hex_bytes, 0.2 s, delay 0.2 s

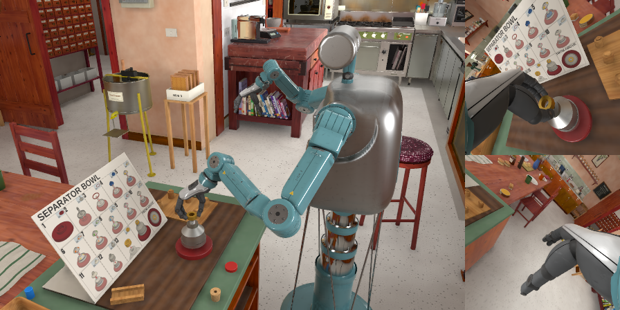R 63 567 1624, 0 100 0, -92 0 39, 96, tips 15 -12 123, 21 106 124, 4 106 125. L -150 744 1076, 0 100 0, 99 0 12, 30, tips 15 -24 124, 22 -69 125, 4 -68 125. Base. Camera 1697, -1 44 90, 100 1 0

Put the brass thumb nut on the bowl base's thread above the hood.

8008008008008008000008008008008008008008008008007EF80B83C800800800D93800800800800800800800800800800800800
